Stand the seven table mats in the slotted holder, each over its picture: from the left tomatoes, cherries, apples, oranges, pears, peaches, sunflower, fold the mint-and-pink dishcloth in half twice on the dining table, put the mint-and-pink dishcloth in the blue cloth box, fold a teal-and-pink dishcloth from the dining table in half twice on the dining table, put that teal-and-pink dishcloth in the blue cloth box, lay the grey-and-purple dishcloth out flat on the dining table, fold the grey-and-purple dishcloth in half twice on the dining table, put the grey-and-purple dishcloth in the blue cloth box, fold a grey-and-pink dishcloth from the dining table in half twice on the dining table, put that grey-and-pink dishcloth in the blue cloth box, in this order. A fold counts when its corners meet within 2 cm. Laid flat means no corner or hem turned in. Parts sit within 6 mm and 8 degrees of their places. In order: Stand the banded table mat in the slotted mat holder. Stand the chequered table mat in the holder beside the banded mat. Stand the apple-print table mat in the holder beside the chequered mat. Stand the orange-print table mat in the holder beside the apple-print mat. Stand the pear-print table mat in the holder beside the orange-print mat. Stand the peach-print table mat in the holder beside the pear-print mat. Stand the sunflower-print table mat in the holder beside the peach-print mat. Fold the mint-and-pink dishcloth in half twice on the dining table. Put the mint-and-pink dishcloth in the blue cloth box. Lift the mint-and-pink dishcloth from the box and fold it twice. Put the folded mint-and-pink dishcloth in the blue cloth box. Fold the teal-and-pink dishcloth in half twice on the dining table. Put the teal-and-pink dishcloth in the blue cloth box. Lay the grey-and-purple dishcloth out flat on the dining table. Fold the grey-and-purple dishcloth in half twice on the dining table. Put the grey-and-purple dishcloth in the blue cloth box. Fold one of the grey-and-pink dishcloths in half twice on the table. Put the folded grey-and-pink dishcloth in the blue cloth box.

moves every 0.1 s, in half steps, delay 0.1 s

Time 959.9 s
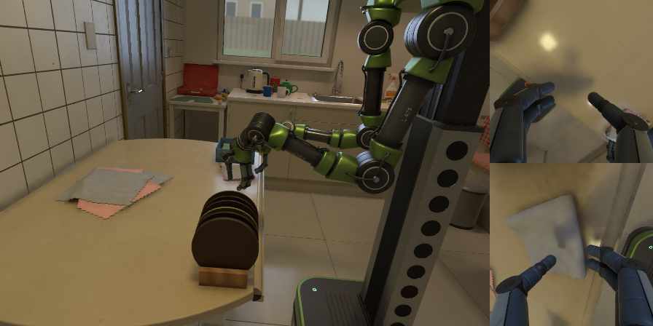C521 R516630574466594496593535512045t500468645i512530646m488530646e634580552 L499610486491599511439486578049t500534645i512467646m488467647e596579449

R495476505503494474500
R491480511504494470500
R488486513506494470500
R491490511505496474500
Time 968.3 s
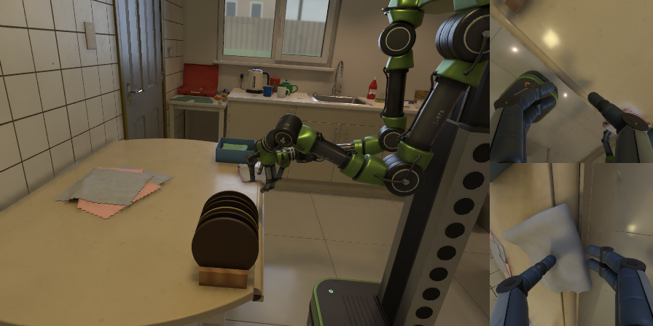C521 R533642575438579498579562503045t500469645i512530646m488530646e657579549 L519610485491599511439486578049t500534645i512467646m488467647e616579448

L499500512t500497500i500503500m500503500
L496502530502502502500t500489500i500511500m500512500
L493506558505504505500t500488500i500511500
Rt500502500 L490510583507506505500t500489500i500511500m500512500
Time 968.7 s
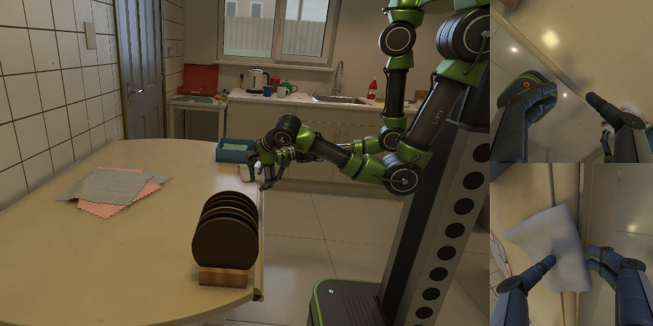C521 R533642575438579498579562503045t500469645i512530646m488530646e657579549 L518610489491599512440485579033t500525645i512475646m488475647e615579449

L485510603509506505500t500496500i500504500m500503500
L482510613509508507500t500494498i500504499m500505498
L482510615511508507500t500498500i500502500m500503500
L482512615511508507500t500496500i500504500m500504500
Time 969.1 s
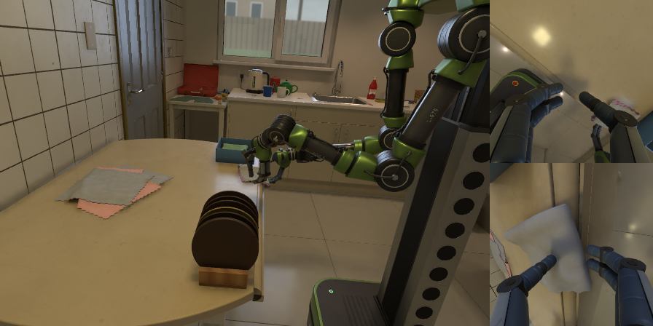C521 R533642575438579498579562503044t500469645i512530646m488530646e657579549 L514612510488598518445478580020t500518645i512481646m488482646e611578453

L484512615511508507500t500498501i500503501m500503501
L484512615511508507500i500504501
L484512615511508507500t500493498i500505499m500506499
L484512613511508507500t500499500i500502500m500501500
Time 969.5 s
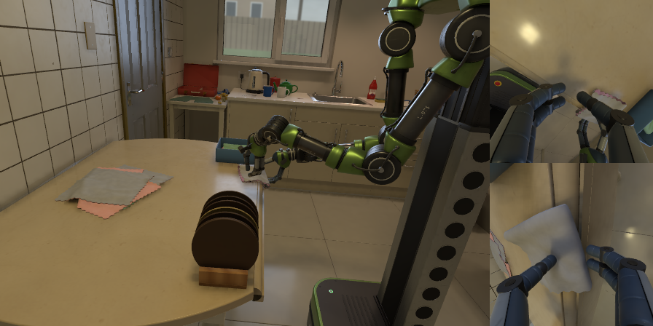C521 R533642575438579498579562503044t500469645i512530646m488530646e657579549 L511615530485596525450471581011t500514644i512485646m488486646e605575460

L487514607509508507500
L490516598509508507500
L494518582507506505500
L498518568508506503500
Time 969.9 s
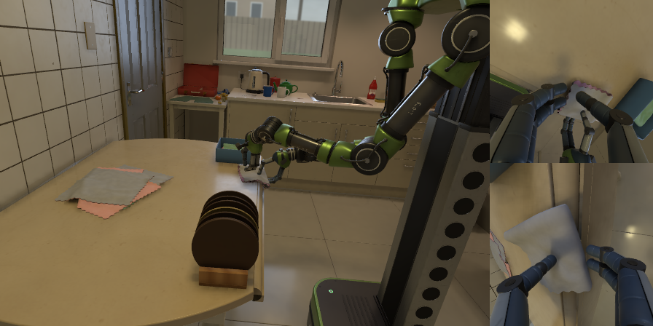C521 R533642575438579498579562503044t500469645i512530646m488530646e657579549 L509618547483594530454466582013t500515645i512485647m488486646e599572467

L501520559506506503500
L503520555506506503500
L504524553506506503500
L501522555506506503500
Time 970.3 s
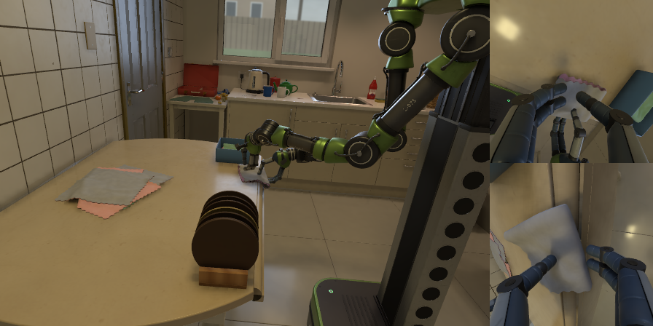C521 R533642575438579498579562503044t500469645i512530646m488530646e657579549 L509621556483593533457463583013t500515645i512485647m488485647e596569472

L503524555506508503500
L503524555
L504526549504506502500
L505526545504506502500
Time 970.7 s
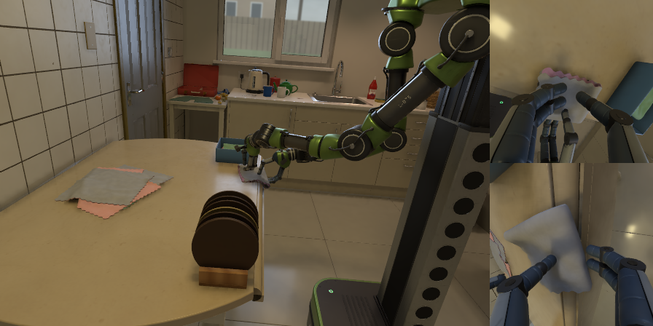C521 R533642575438579498579562503044t500469645i512530646m488530646e657579549 L510627566484592536461460583013t500515645i512485647m488485647e592565478

L503526529
L502526516
L502526504
L502524500
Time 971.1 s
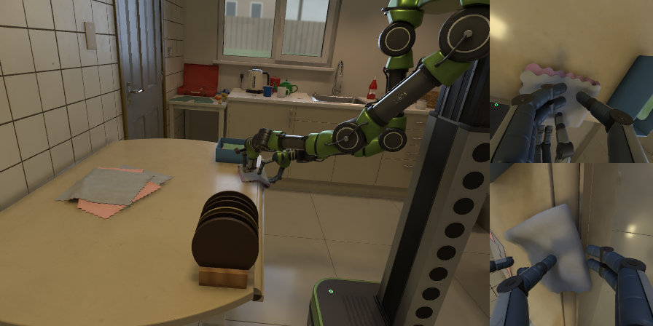C521 R533642575438579497579562503044t500469645i512530646m488530646e657579549 L510631569484591537463460584013t500515645i512485647m488485647e589561481

L502520498
L502516498
L502512498
L502508498
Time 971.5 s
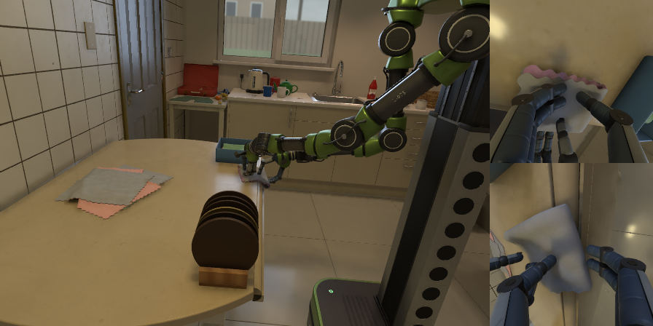C521 R533642575438579497579562503044t500469645i512530646m488530646e657579549 L510635570484591537463459583013t500515645i512485647m488485647e588560482

R504496498 L502506500
R506494499
R506490499
R506490499 L502500498
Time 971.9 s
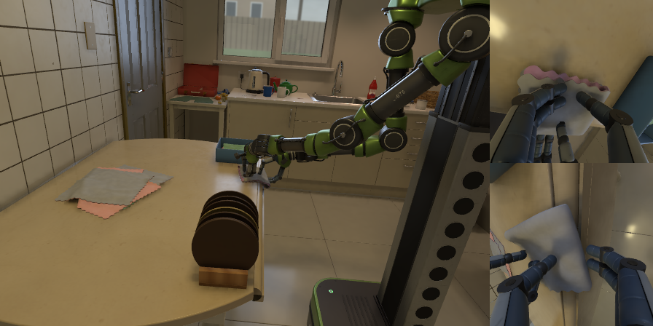C521 R534642575438579498579562503044t500470645i512530646m488530646e658579548 L510635570484591537463459583013t500515645i512485647m488485647e587560483

hold
Rt500499500 Lm500499500
hold
hold
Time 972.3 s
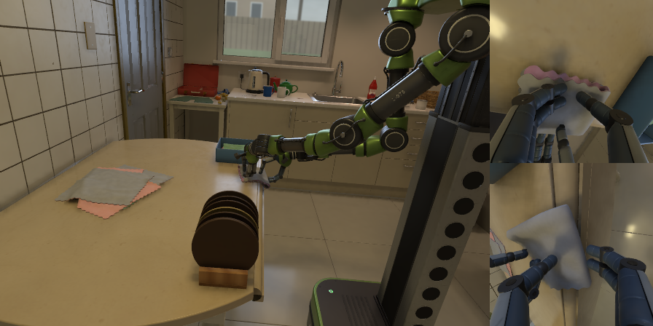C521 R534641575438579498579562503044t500469645i512530646m488530646e659579548 L510635570484591537463460583013t500515645i512485647m488485646e587560483

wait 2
R502498496500500504500t500492500i500507500m500508500
R504500497499500508500t500491500i500509500m500509500
R508504497500500516500t500492500
R508504499499500522500i500504500 Lm500498501
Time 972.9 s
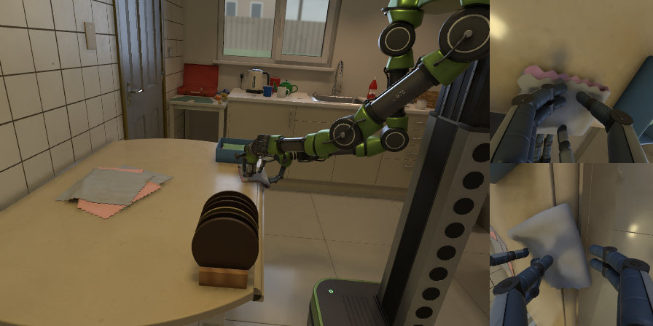C521 R534641575435576497576565503059t500461645i512537646m488537646e659579548 L510635570484591537463460583013t500515645i512485647m488485646e587560483

R506506499499500526500
R502506500499502528500 Li500499500
R498508500499502528500
R496508502501502526500
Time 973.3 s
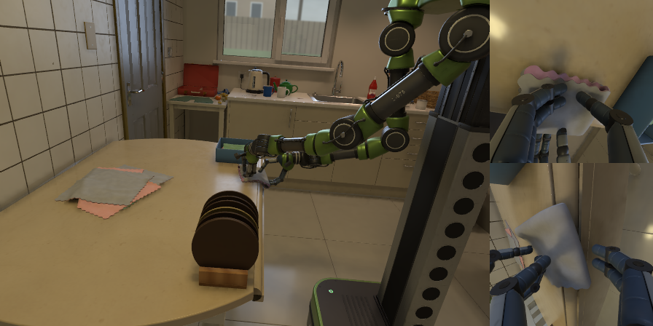C521 R535642575424565497565576502062t500460645i512539646m488539646e659579547 L510635570484591537463460583013t500515645i512485646m488485646e587560483

R494506501501500522500 L504498498
R496504502500500516500 L506498499
R498502500499500510500 L510500499
L512498497i500499501
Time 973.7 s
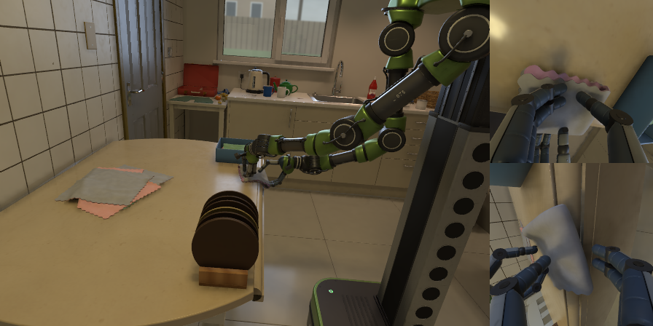C521 R533643575418556497556583502062t500460645i512539646m488539646e656580548 L510635570484591537463460584013t500515645i512485646m488485646e588560483

L514498498m500498501
L514500498
L514500500
L510500499
